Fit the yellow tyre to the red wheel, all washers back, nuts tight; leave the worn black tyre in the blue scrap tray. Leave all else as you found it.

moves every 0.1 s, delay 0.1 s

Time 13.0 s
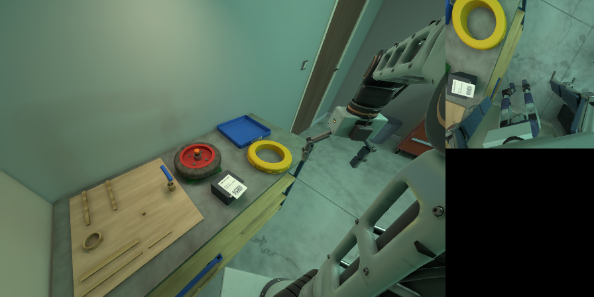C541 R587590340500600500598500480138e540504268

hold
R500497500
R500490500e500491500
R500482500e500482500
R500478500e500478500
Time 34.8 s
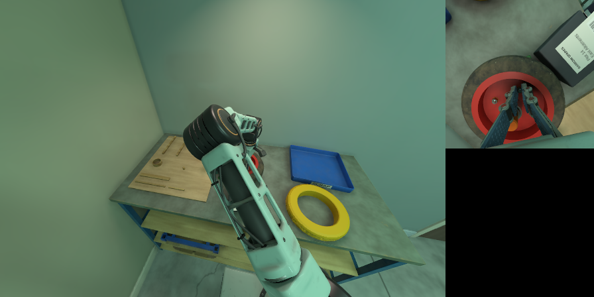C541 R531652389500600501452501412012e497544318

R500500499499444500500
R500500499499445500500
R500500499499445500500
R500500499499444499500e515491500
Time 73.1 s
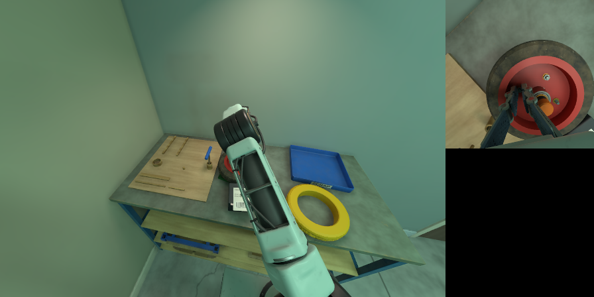C541 R522652412500600500588500452012e511553330

R500499501500447499500
R500499501500446499500
R500499501500446499500
R500499501500446499500
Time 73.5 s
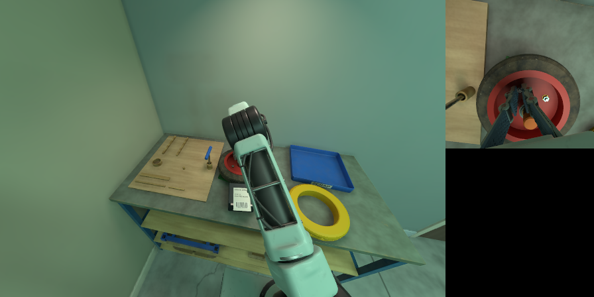C541 R523652412500600500595500530012e515550330

R500500501500447500500
R500500501500447500500
R500500500500447499500e510497501
R500500500500446499500
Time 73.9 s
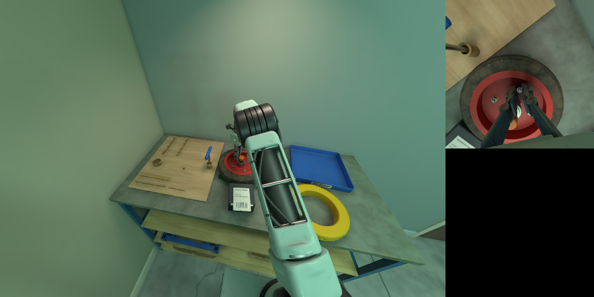C541 R523652412500600500545500589012e521548331

R500500500500446499500
R500500500500446500500
R500500500500447500500e510499502
R500500500500447499500
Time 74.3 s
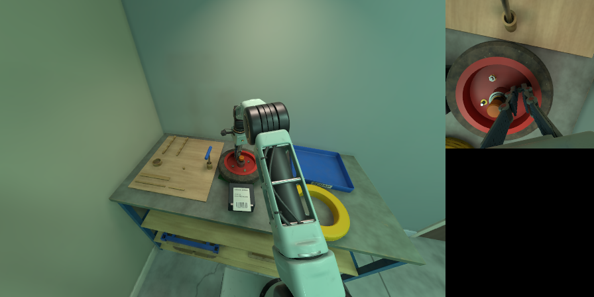C541 R523652412500600501466499594012e527547331

R500500500500450499500
R500500500500469500500
R500500500500489500500
hold
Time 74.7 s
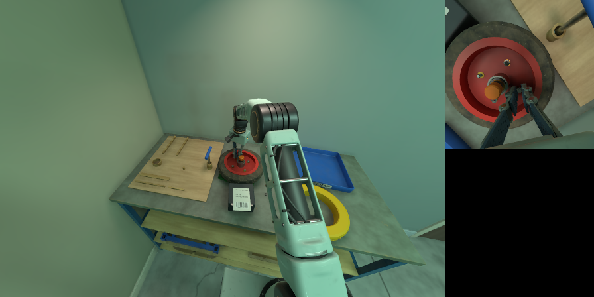C541 R522652412500600501416499554012e530547332

hold
R500500500500501500510
R500499500500506500506
R500499500500524500500
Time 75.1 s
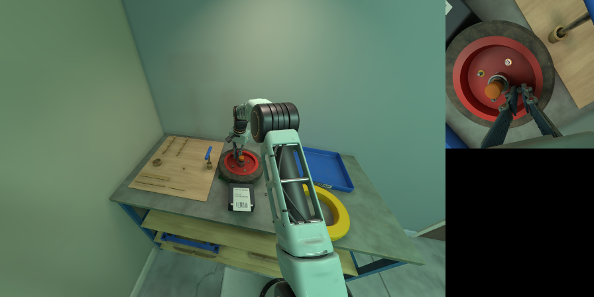C541 R523652412500600501415499553014e530547332

R500500500500543500500
R499500500500552500500
R499500500500553501500
R500500500500554501500e485503499
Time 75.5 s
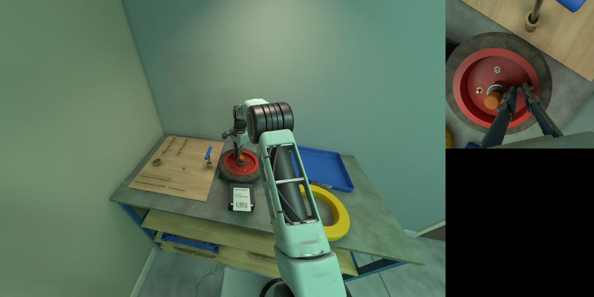C541 R522652412500600501454500589018e527547331

R501501499500554500500
R500500500500553500500
R500500500500553501500
R500500500500554501500
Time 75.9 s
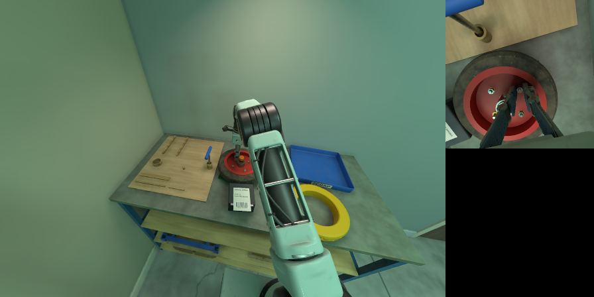C541 R523652412500600500532499595018e521548331

R500501500500553500500
R500500500500553500500
R500500500500554500500e485506499
R500500500500554500500
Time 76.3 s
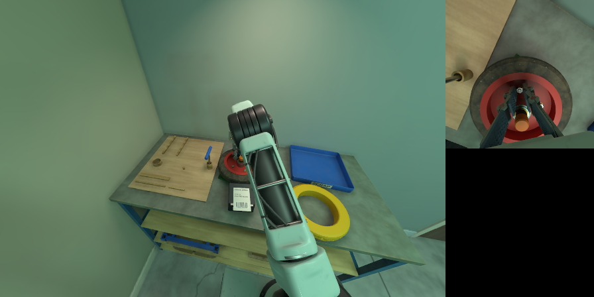C541 R523652412500600500590500543018e517550330

R499500500500554500500
R500500500500553501500
R500500500501553501500
R500500500501554500500e487507499
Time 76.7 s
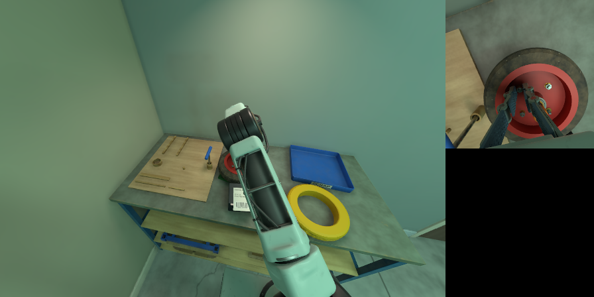C541 R522652412500600500594500465018e511552330

R500500500500553500500
R500500500500553500500
R500500500500554501500
R500500500500553501500
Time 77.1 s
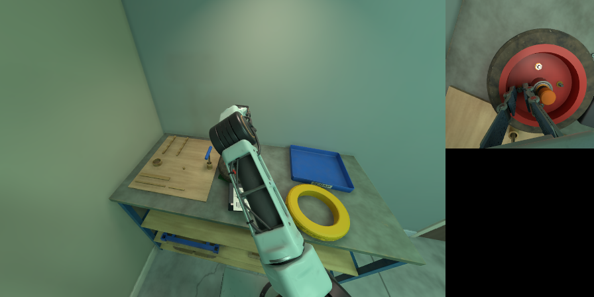C541 R522652412500600500540500408018e507555330

R500501500500553500500e489510500
R500501500500554500500
R499500500501553500500
R501500500501553500500
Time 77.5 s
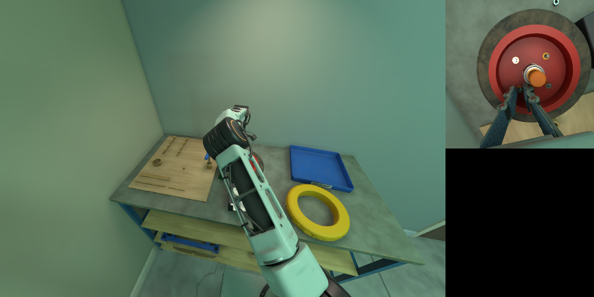C541 R522652412500600500461500408018e503559330

R500500500500550500500
R500500500500532500500
R500500500500512500500
R500500500
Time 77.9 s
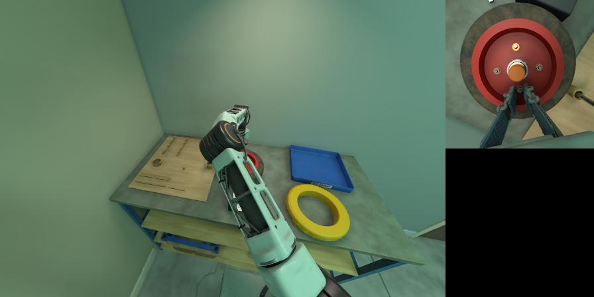C541 R522652412500600500413500451018e500561330

hold
R500500500500499500496
R500500500500498500500e498503500
R500500500500494500482
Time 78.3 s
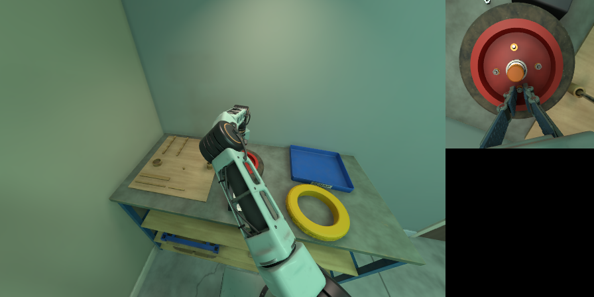C541 R522652412500600500412500452015e500561330

R500500500500477500500
R500500500500459500500
R500500500500450500500
R500500500500448500500
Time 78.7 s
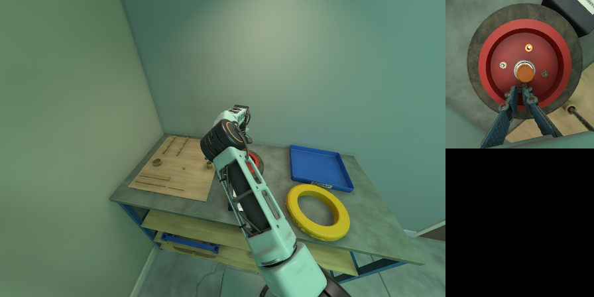C541 R522652412500600500439501420012e501560330

R500500500500447500500e507494501
R500500500499448499500
R500500500500448499500
R500500500500448500500
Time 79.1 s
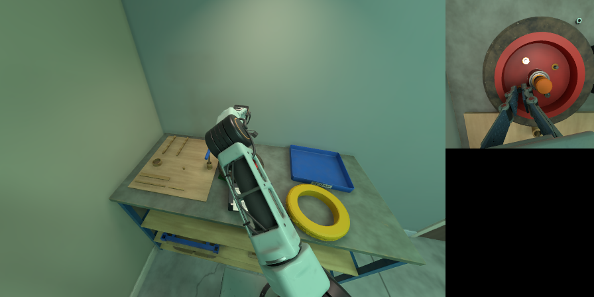C541 R523652412500600500514500401012e505557330

R500500500499448500500
R500500500499447500500e508495501
R500500500500447500500
R500500500500448499500
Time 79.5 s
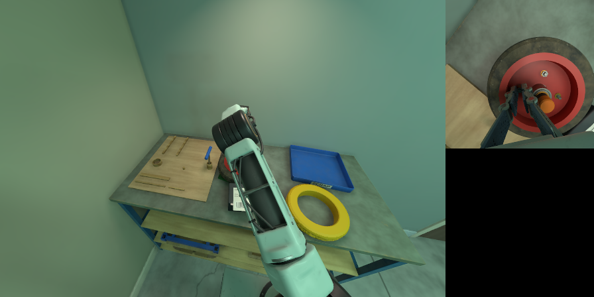C541 R522652412500600500580500439012e509554330

R500500500500448499500
R500500500500448499500
R500500500499448499500
R500500500499448499500e509498501
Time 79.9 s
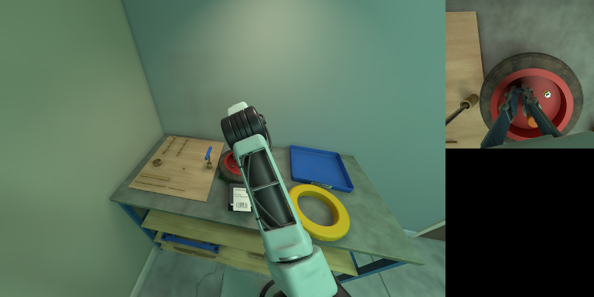C541 R522652412500600501599500513012e514551330

R500500500500448499500
R500500500500447500500
R500500500500448500500
R500500500500448499500
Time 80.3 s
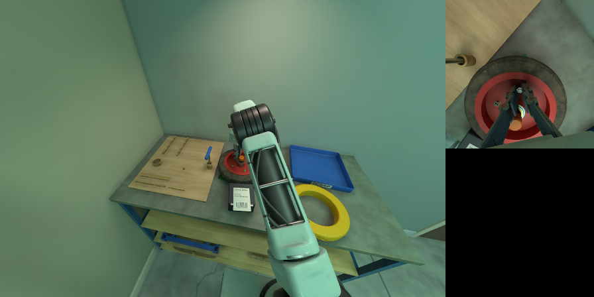C541 R522652412500600500561500579012e519549331

R500500500500448499500e509498501
R500500500500448499500
R500500500500448499500
R500500500500451500500
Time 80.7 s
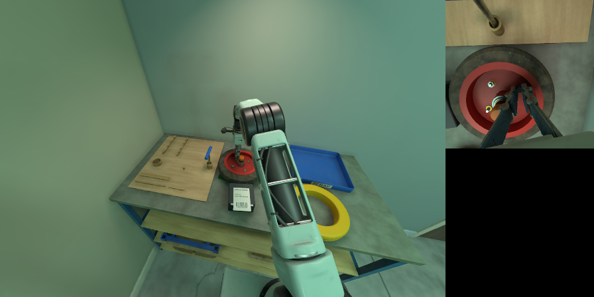C541 R522651412500600501488499599012e523547331

R500500500500469500500
hold
hold
hold
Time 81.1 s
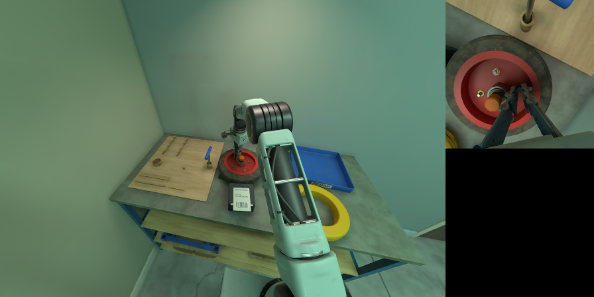C541 R522651412500600501453499588012e527547331

R500500500500501500510
R500500500500505500506
R500500500500525500500
R500500500500545500500e486502499
R499500500500554500500
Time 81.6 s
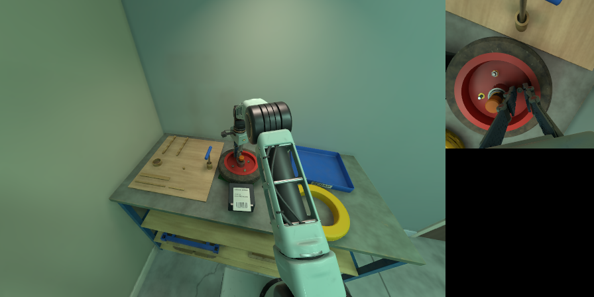C541 R523651412500600501467499594018e526547331

R500500500500555500500
R501500500500556501500
R500500500500556501500
R499500500500556500500e485505499
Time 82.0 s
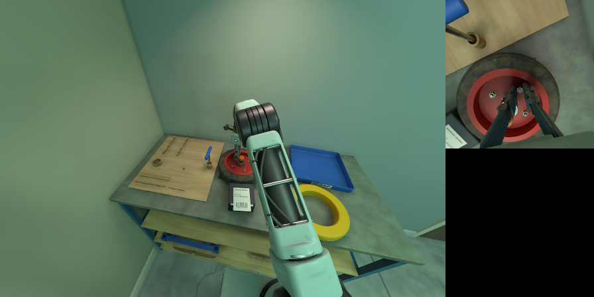C541 R523651412500600500546500589018e520548331

R500500500500555500500
R500500500500556500500
R501500500500555500500
R500500501501556500500e486507499
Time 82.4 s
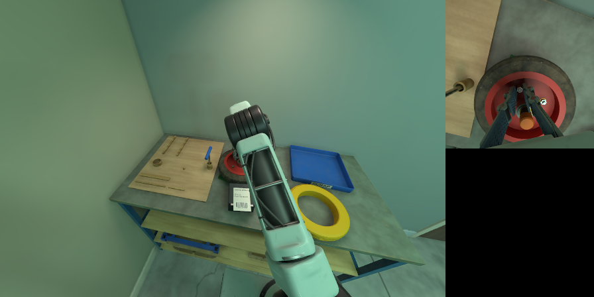C541 R523652412500600500597500525018e515550331

R499500500501556501500
R499500500500556501500
R501500500500555500500
R500501500500556500500
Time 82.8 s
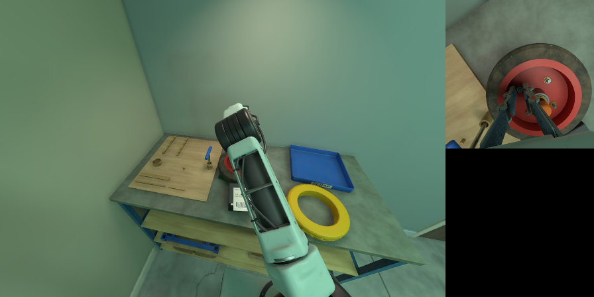C541 R522651412500600500584500446018e510553330

R499500500501556500500e488508500
R500500500501556500500
R500500500500556501500
R500500500500555501500e491510500
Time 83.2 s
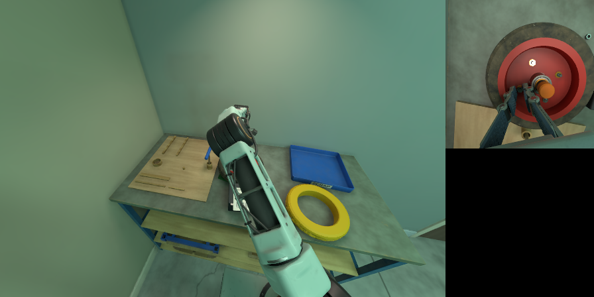C541 R522651412500600501515500401018e505556330

R501500500500552500500
R499500500500533500500
R500500500500511500500
hold
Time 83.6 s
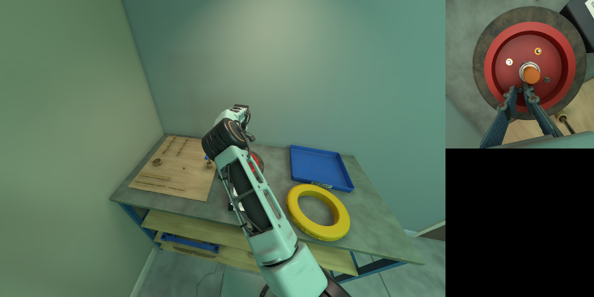C541 R522651412500600500449500414018e502559330

hold
R500500500500499500496
R500500500500495500482
R500500500500477500500
